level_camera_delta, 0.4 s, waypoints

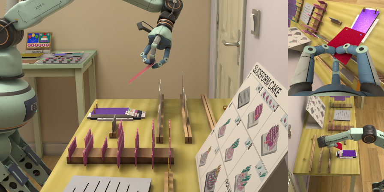R 21 276 1382, -32 70 -63, 6 68 73, 3, tips 0 -10 133, 9 4 133, -8 4 144. Base. Camera 463, -1 27 96, 100 2 0

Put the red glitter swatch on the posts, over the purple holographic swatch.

R429590484502505542497t500501500i499501500m505497497 B500500500
